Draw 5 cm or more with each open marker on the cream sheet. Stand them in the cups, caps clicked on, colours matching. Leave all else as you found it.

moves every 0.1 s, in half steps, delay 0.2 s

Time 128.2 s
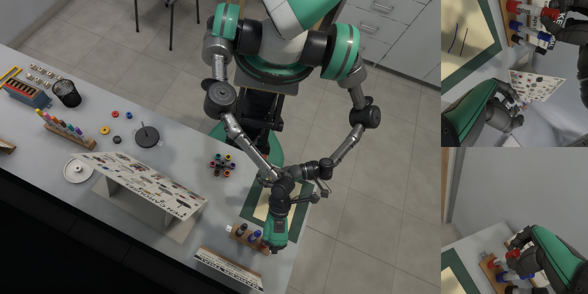C564 R558731279497600492498492400012t516532624i525559625m506559625r490542557l478541552e511677377 L552719333409461513542414530032t515477624i524429625m506430625r490459566l479461559e663725399

R500502500t500502500i500499500m500499500
R500502500t500499500i500501500m500501500
Rt500499500i500502500
R501498503t500498500i500502500m500502500e500510500
R500494500t500498500i500503500m500503500e499510502
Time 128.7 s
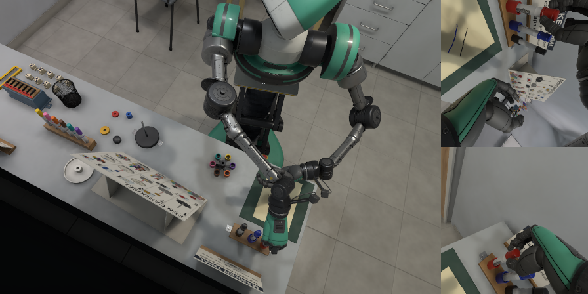C564 R558732279497600492497491400014t516531625i525560626m506560625r490542557l478541552e511677378 L552719333409461513542414530032t515477624i524429625m506430625r490459566l479461559e663724399

R499478502t500495500i500507500m500506500r500499501l500500501
R500458504t500494500i499509500m500508500r500500503l500500503
R507432515r500500504l500499503
R514420531r500499503l500500503
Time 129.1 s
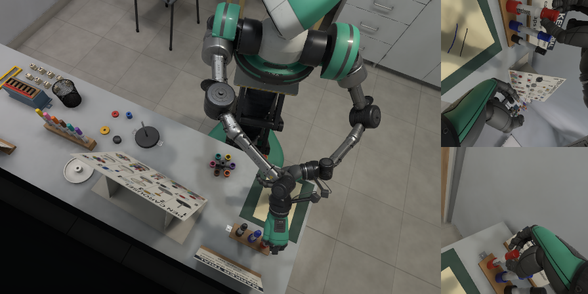C564 R558730279497600492497492400020t515528625i525563626m506564625r490542558l478541553e511678378 L552719333409461513542414530032t515477624i524429625m506430625r490459566l479461559e663724399

R522420549r500500502l500500502
R525428559r500500502
R523448552r500500502l500500502
R518466537r500500502
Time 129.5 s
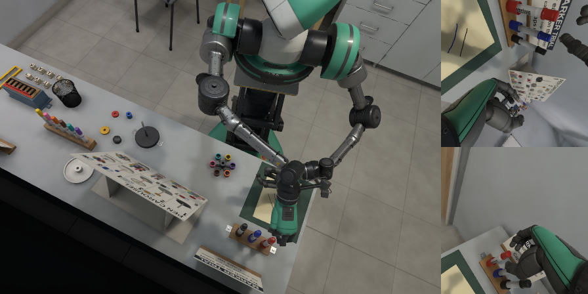C564 R562714287497600491498491400031t515524625i524570626m506570625r490541562l478540557e506671378 L552719333409461513542414530032t515477624i524429625m506430625r490459566l479461559e663724399

R509484521r500500502
hold
Rr500499501l501499501
Rr500499501
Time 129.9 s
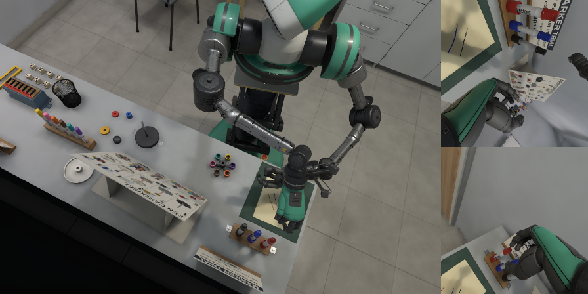C564 R565708293497600491497491400032t515523625i524570626m506570625r490541565l478540558e503667379 L552719333409461513542414530032t515477624i524429625m506430625r490459566l479461559e663724399

hold
hold
hold
hold
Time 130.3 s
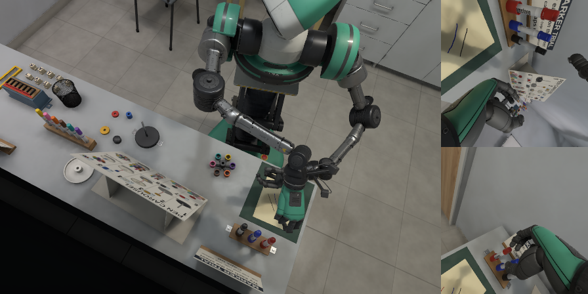C564 R564708293497600492497491400032t515523625i524570626m506570625r490540566l479539559e502667378 L552719333409461513542414530032t515477624i524429625m506430625r490459566l479461559e663724399

hold
hold
hold
